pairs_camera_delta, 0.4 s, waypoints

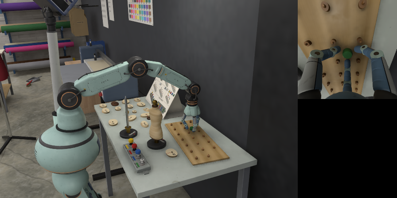R 258 172 1647, 4 94 35, 94 8 -33, 40, tips 0 -28 147, 25 14 147, -24 14 146. Base. Camera 782, -5 -93 -35

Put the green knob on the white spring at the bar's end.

position x=+0 y=+0 z=+0 grip=-11 thumb thumb_x=+0 thumb_y=+6 thumb_z=+0 index index_x=-5 index_y=-3 index_z=+0 middle middle_x=+4 middle_y=-2 middle_z=+0 | base forward=+0 left=+0 turn_left=+0.0
